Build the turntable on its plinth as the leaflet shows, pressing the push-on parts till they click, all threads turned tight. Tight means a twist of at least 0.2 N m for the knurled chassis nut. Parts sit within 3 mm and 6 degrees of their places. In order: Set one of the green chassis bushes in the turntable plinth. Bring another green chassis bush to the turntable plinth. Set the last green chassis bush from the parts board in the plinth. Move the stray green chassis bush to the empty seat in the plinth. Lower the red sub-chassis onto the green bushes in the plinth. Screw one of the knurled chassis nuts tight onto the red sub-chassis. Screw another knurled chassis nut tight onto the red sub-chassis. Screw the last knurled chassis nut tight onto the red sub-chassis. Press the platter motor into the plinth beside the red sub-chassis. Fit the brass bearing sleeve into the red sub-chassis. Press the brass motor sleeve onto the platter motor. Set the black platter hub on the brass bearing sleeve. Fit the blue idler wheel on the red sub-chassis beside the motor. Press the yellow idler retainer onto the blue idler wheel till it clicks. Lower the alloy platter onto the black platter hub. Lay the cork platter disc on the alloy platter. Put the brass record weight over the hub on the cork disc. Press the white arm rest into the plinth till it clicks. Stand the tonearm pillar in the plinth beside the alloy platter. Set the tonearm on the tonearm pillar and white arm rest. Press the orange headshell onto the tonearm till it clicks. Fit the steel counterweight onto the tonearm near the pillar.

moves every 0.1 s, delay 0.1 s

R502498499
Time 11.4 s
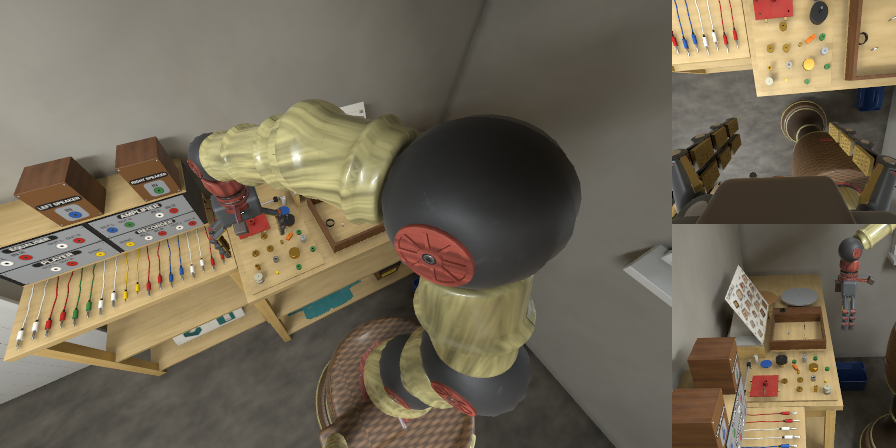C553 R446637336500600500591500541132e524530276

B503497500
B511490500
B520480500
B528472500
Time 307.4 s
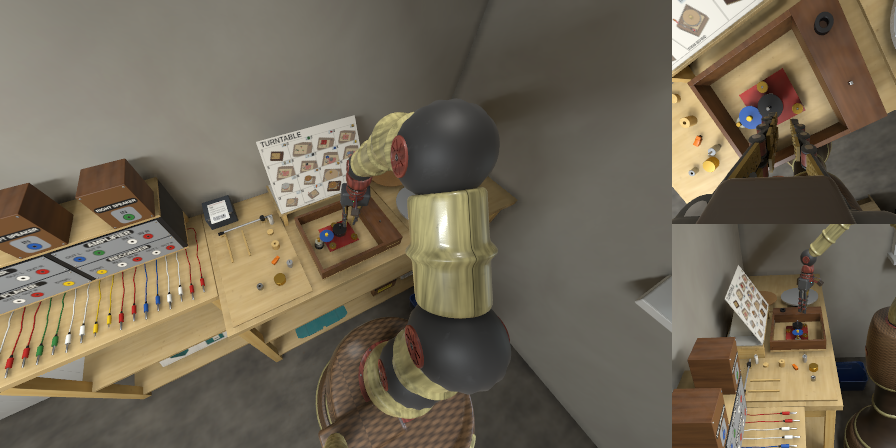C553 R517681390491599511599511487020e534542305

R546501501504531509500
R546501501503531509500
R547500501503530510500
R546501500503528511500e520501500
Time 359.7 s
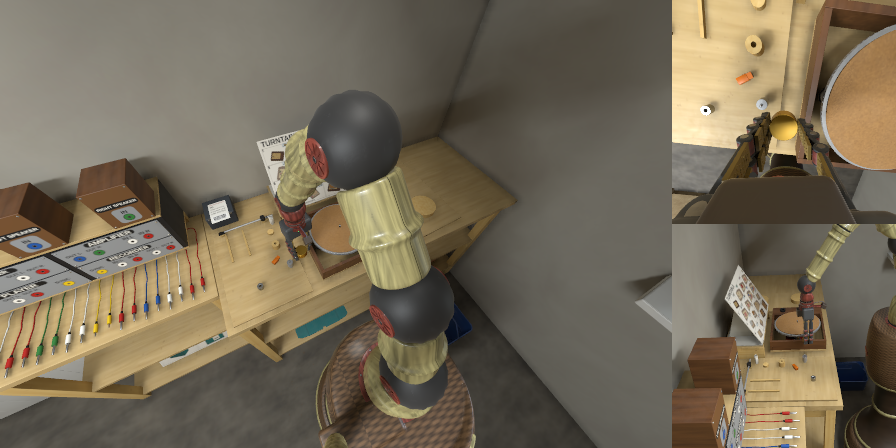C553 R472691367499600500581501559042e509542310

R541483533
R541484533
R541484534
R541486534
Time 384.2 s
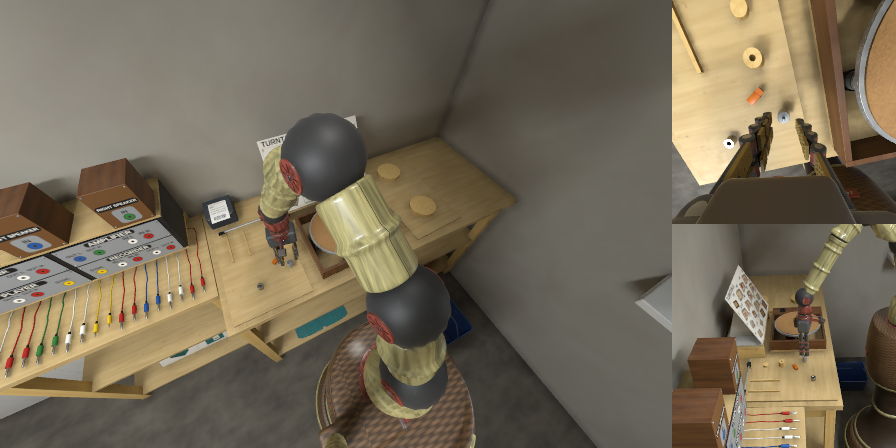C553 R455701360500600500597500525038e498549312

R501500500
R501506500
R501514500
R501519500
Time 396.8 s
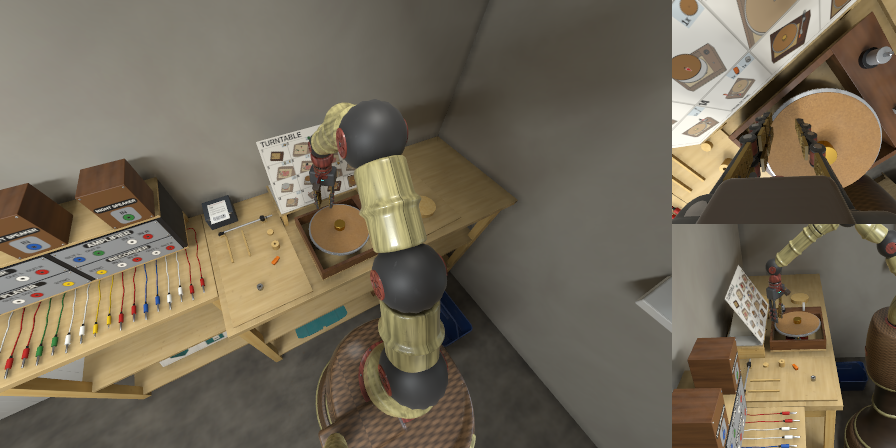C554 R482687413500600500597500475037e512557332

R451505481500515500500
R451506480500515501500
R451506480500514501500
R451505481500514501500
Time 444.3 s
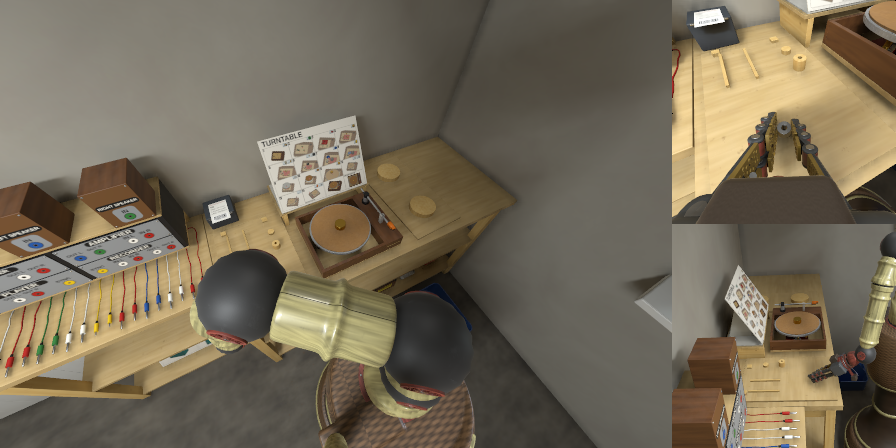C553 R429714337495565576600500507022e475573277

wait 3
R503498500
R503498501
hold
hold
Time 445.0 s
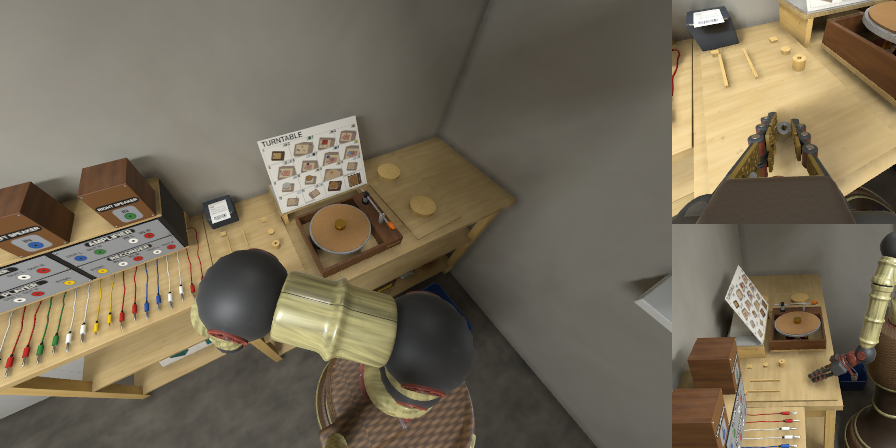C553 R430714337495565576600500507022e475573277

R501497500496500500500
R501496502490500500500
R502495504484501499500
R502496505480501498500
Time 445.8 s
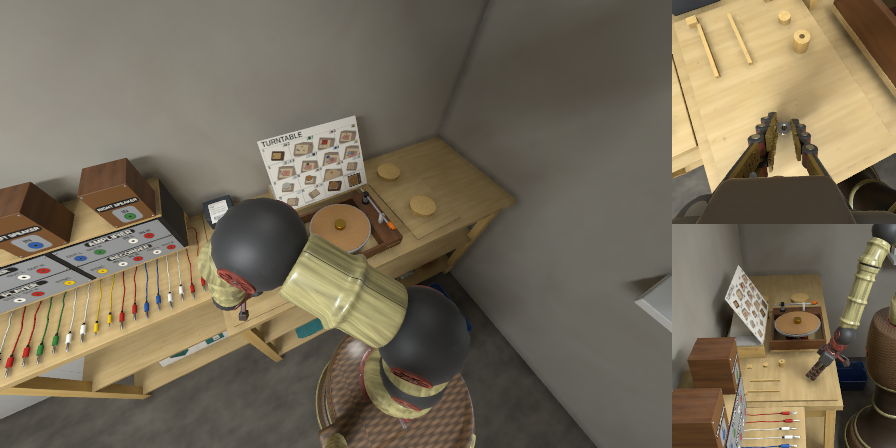C553 R429712341497591541600500507022e480558292

R501498505482500499500
R501499505482500499500
R502500505481501499500
R501501505480501499500
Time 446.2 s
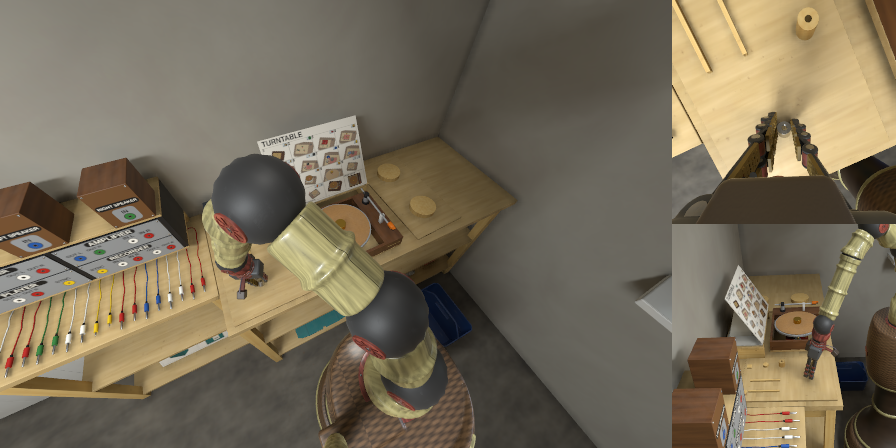C553 R430712343499599515600499507022e479556304

R500502505479500499500
R500502505477500499500
R501503504478500499500
R501502503481500500500
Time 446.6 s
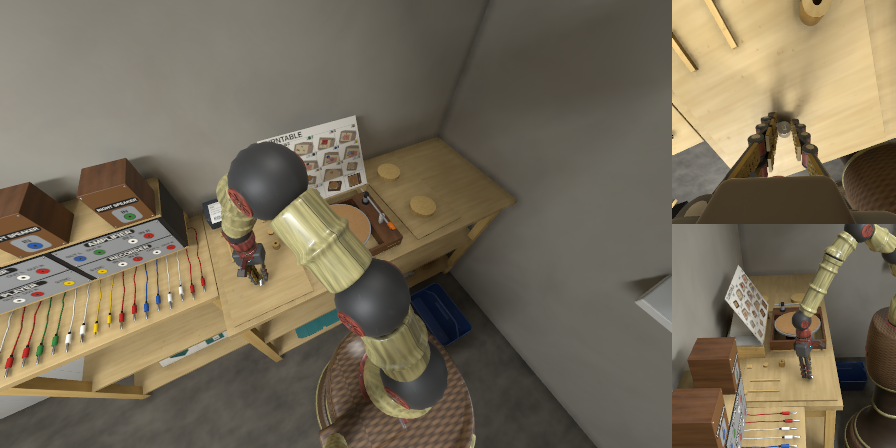C553 R429713346502599483600499507022e478564317

R501502501487500500500
R501500500492500500500
R501499499496500500500
hold
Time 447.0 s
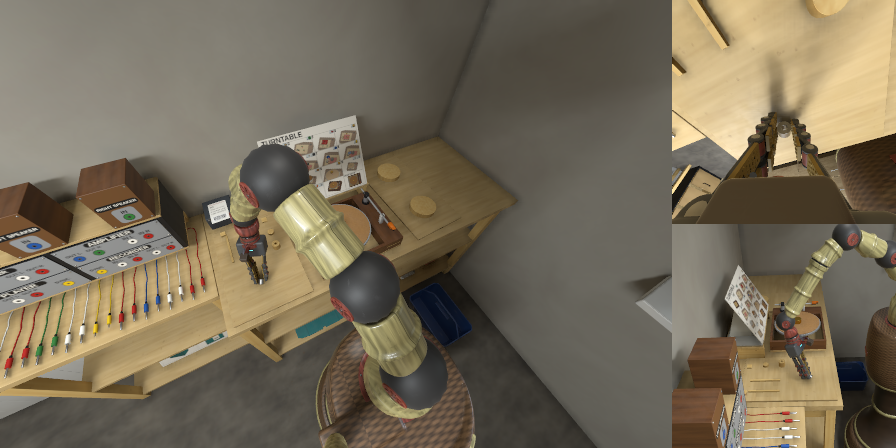C553 R429714346502594466600500507022e478569323

hold
R501499499500500500510
hold
hold
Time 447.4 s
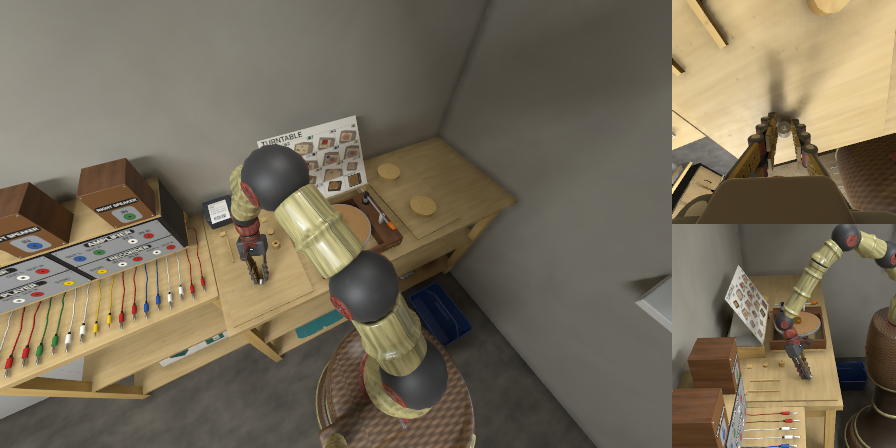C553 R429714346503594465600500507022e477569323

hold
hold
hold
hold
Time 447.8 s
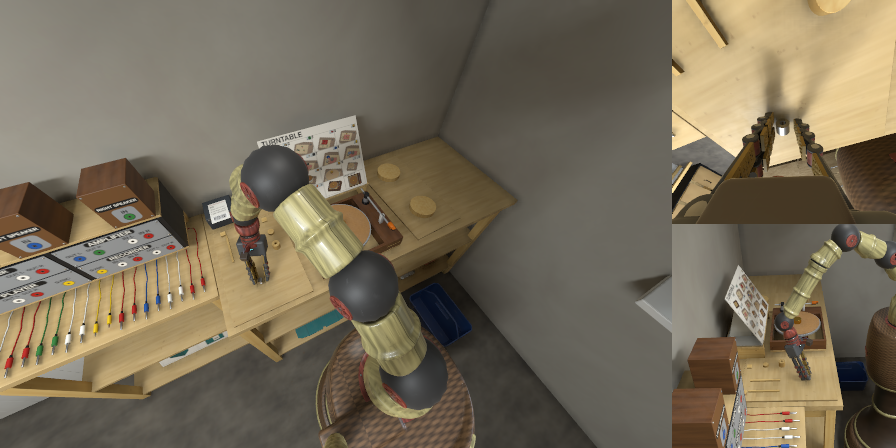C553 R429714346503594465600500507032e477569323

R502498498503500500500
R502498497507500501500
R502497496509500501500
R501497496510500501500
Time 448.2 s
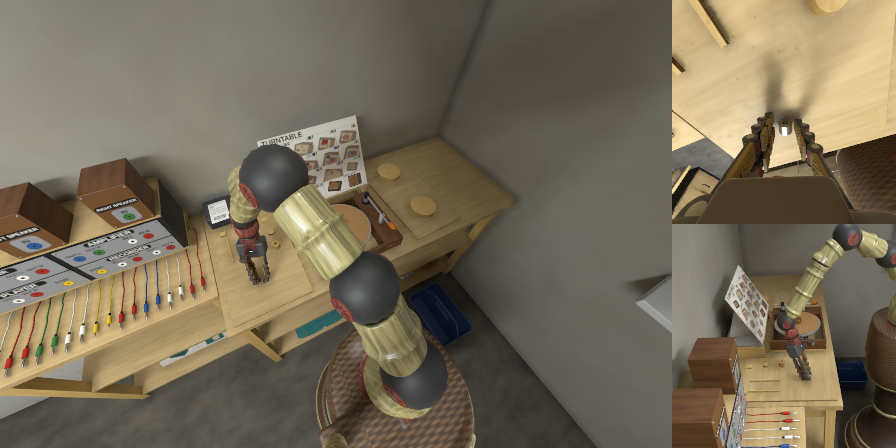C553 R429714345502596472600500507032e478566319

R501498495510500501500
R501499496510500500500
R501499497510500500500
R501499497510500501500
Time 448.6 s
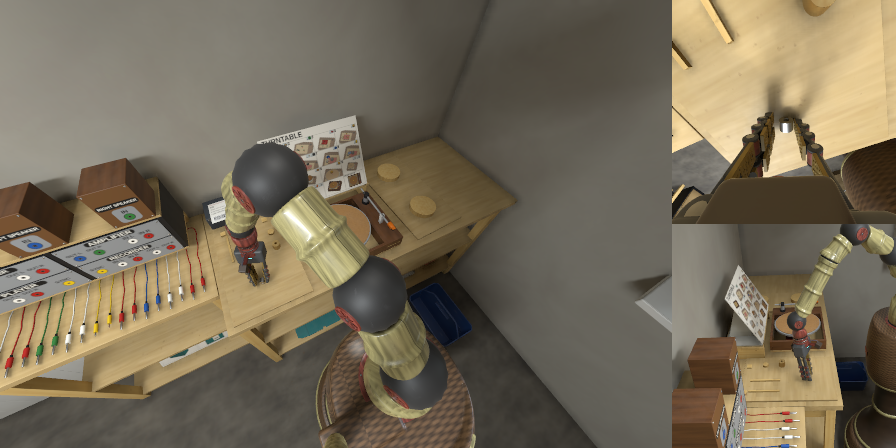C553 R429714344501599486600500507032e478562313

R501499497509500501500
R502499497507500500500
R502499498505500500500
hold
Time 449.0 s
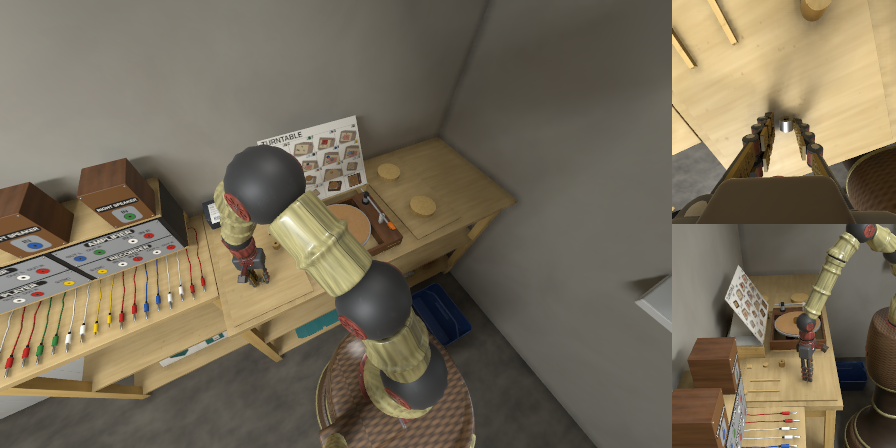C553 R429715343500600498600500507032e478559309

hold
R503498500
R505498500
hold
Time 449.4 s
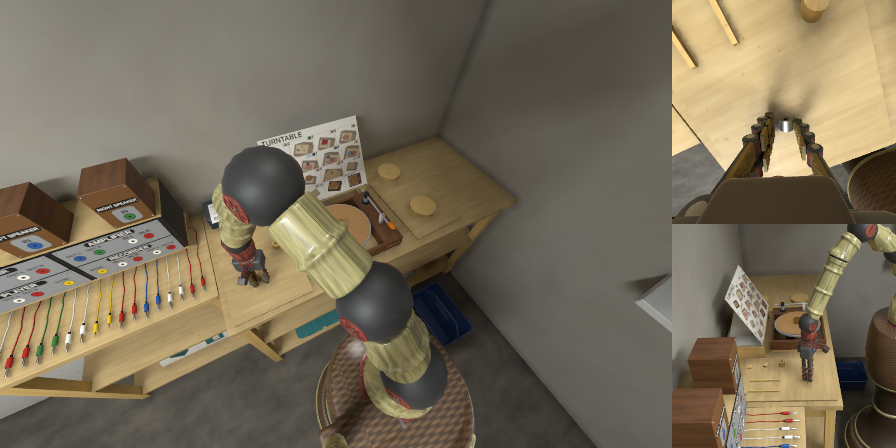C553 R430715343500600499600500507032e478559309

hold
hold
R501498500501500500480
hold
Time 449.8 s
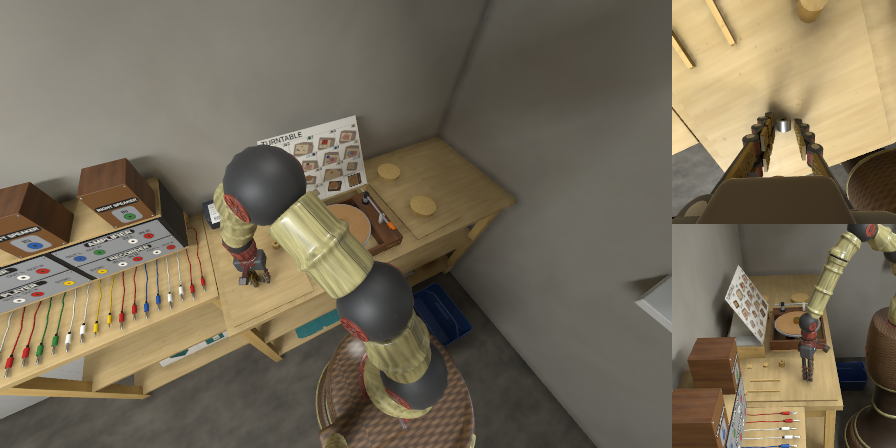C553 R430715343500600500600500507032e478559309

hold
R501499499
hold
hold
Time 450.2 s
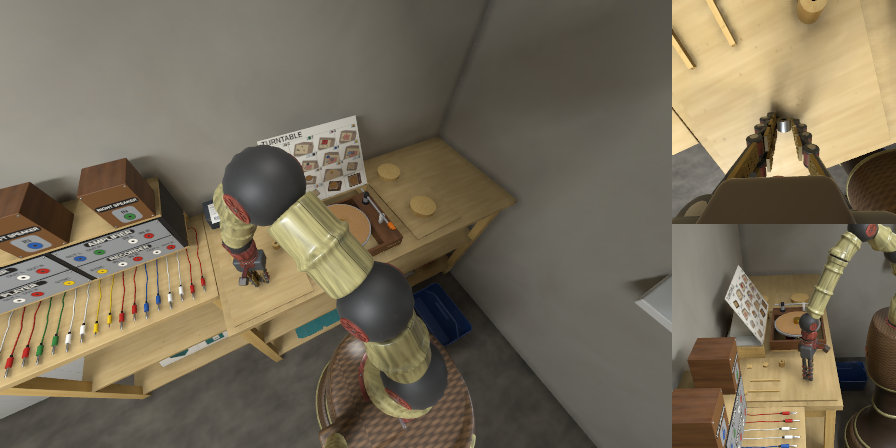C553 R430715343500600500600500507022e478559308

hold
hold
hold
hold
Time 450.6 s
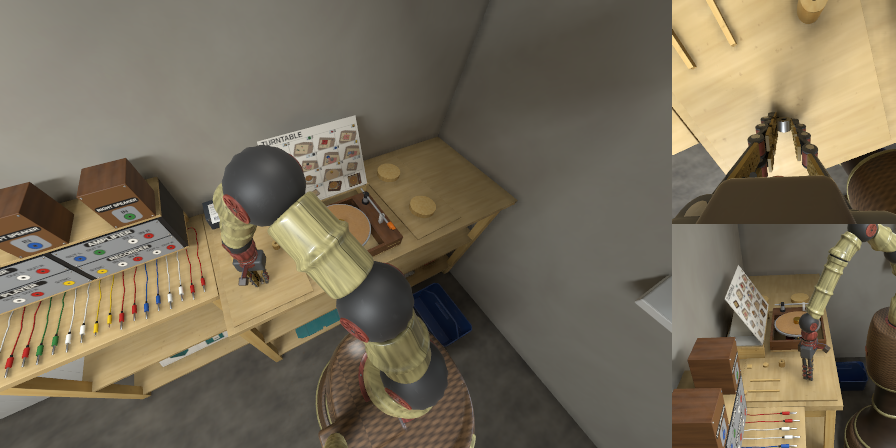C553 R430715343500600500600500507021e478559309

hold
hold
R502487500
R504475502
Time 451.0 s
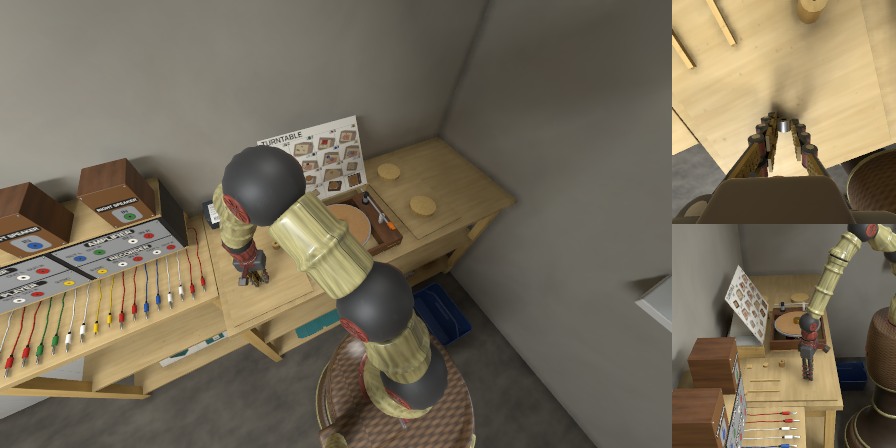C553 R430714343500600500600500507021e479558308

R510463509
R517458516499499500500
R525463525499497500500
R531473533500495500500
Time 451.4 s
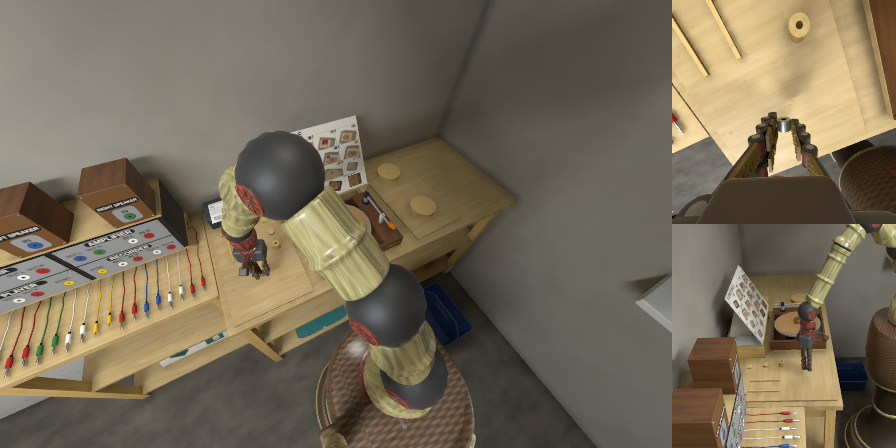C553 R435699349499600500600501508021e490549306

R535483537500495499500
R537489538500495499500
R538492538501495500500
R538492538501496500500
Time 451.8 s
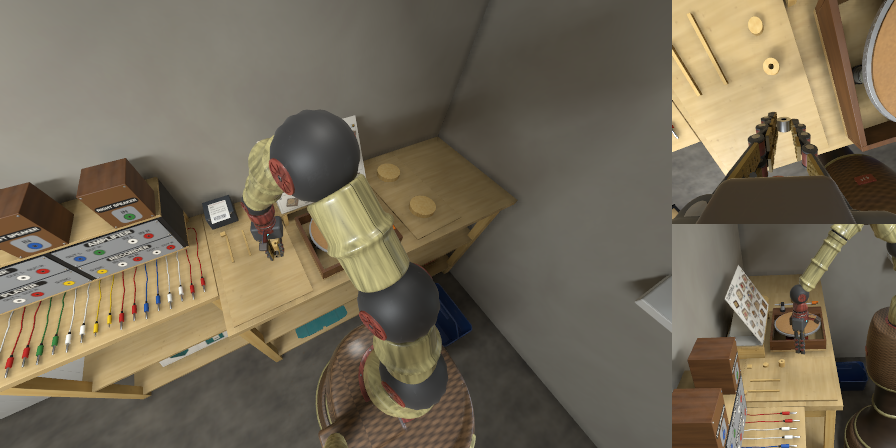C553 R449693365499600499599501516021e499547312

R538492538501496499500
R538493538501496499500
R537493538501495499500
R537493538500495499500
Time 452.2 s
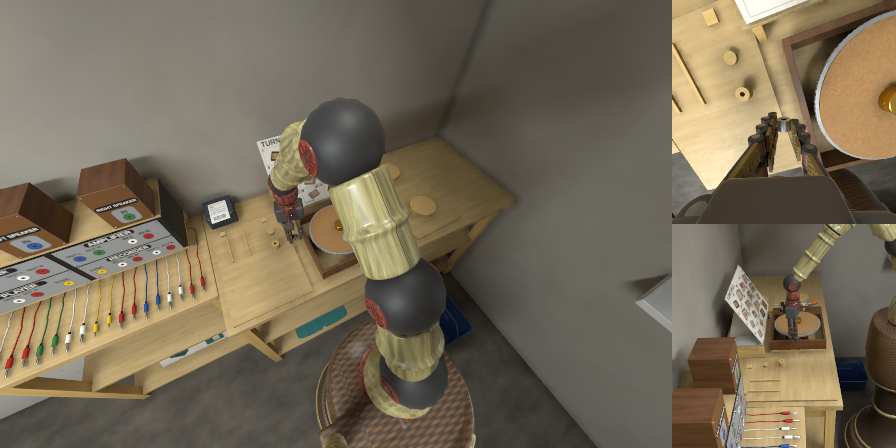C553 R465690381499600499598501522021e507548319

R538492539500496500500
R538492539501496500500
R538493538501495500500
R537493537501495499500
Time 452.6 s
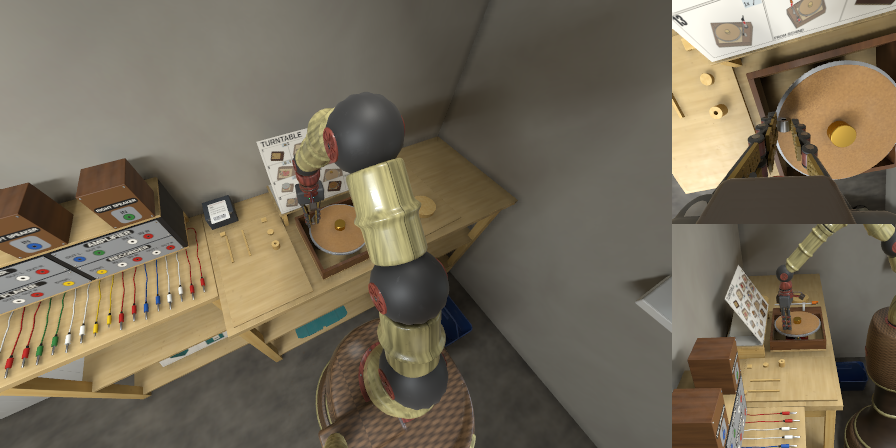C553 R481687398499600499596501528021e514551326

R537493538501496499500
R537493538501496499500
R537493538501496500500
R537492538501496500500
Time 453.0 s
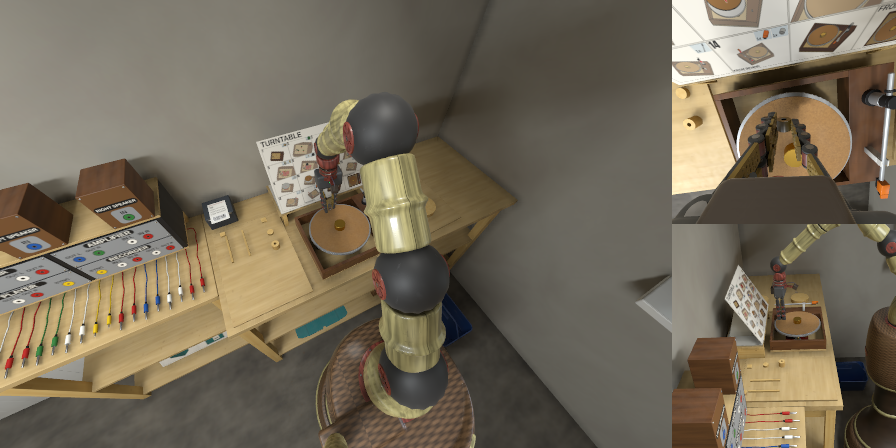C554 R496685415500600499594500535021e521555334

R537493537500496500500
R537493537500495500500
R537495538501495499500
R536497537501495499500
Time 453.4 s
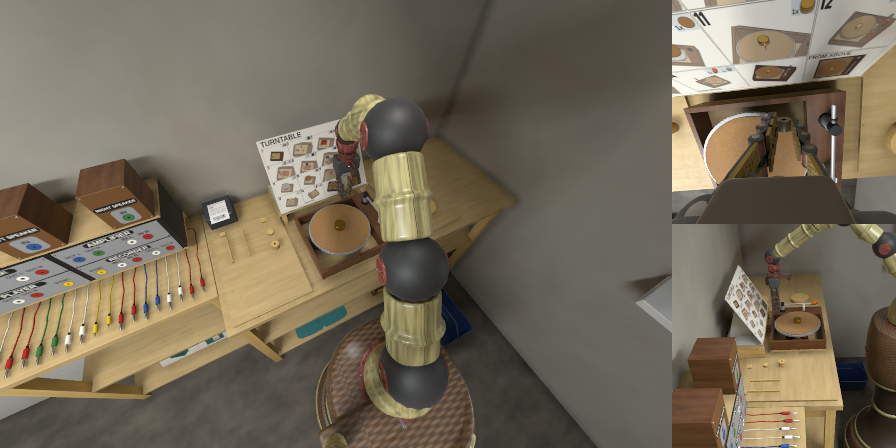C554 R512682432499600499591501541021e528563344

R532503533501496500500
R526511526501497500500
R515515514
R503514503
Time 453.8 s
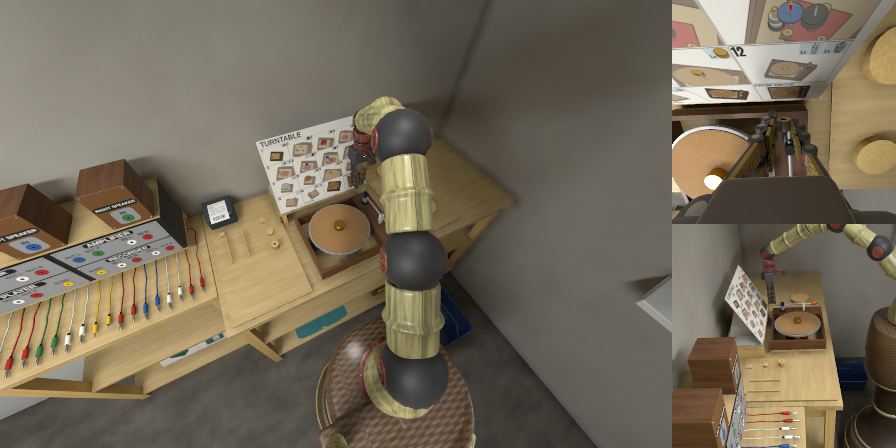C554 R525686446499600499589501546021e533572352

R498509498
R498504498
R499501498
R500501498
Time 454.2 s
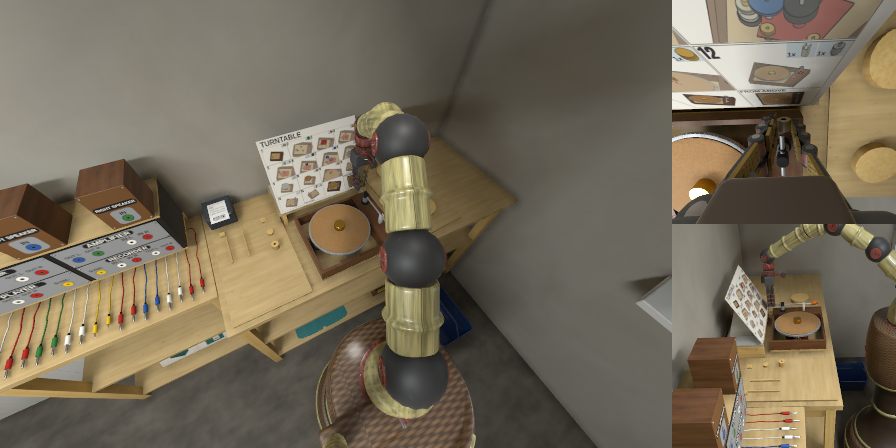C554 R525690446500600500589500546021e533573353

hold
hold
hold
hold
hold
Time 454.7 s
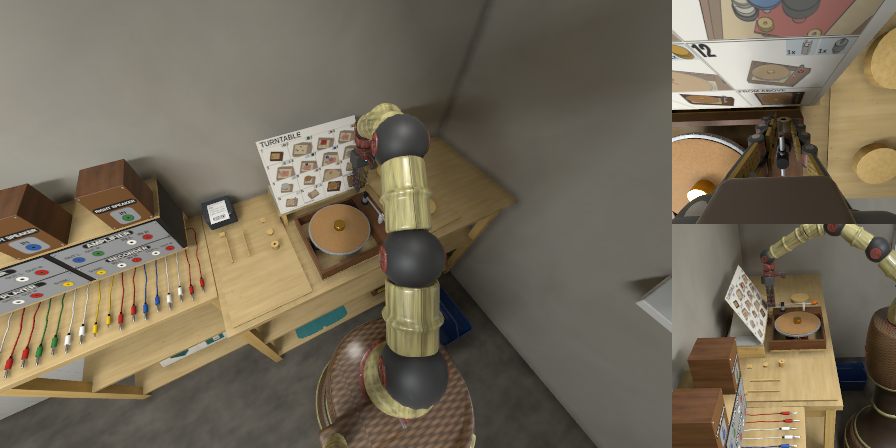C554 R525691446500600500589500546021e533573353

R499498498
R498498497
hold
hold
hold
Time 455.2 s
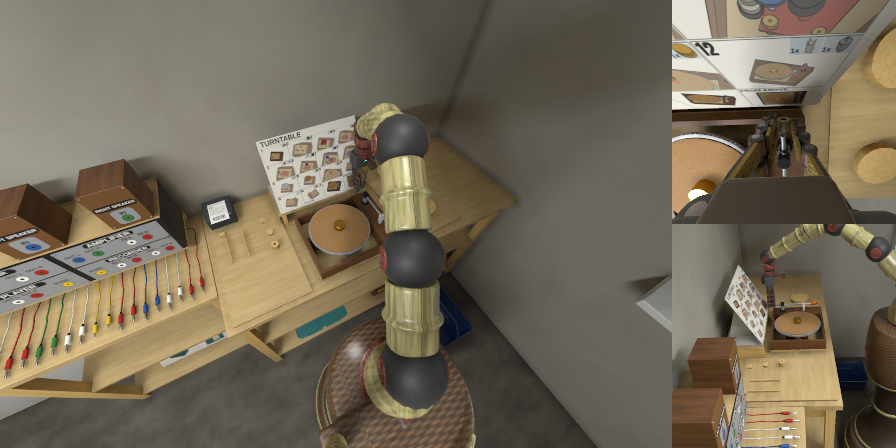C554 R525691446500600500589500546021e532573352

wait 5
R499496497
R500495495
R500495494
R500497495
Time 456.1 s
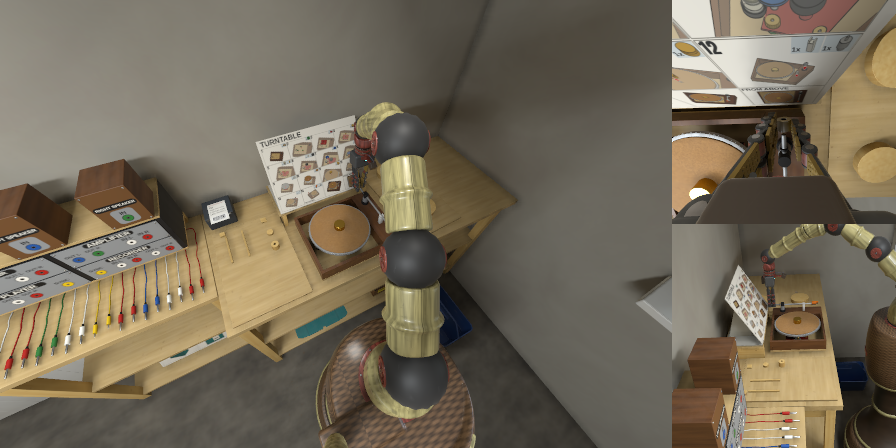C554 R525690445500600500589500546021e533572351

R501498496
R501498496
R501498496
R501498496
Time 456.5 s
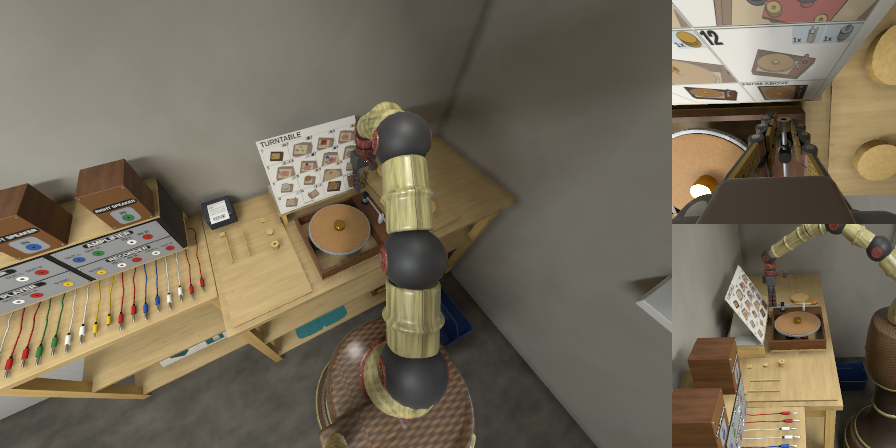C554 R525690444500600500589500546021e533571351

R501498496
R501497496
hold
hold
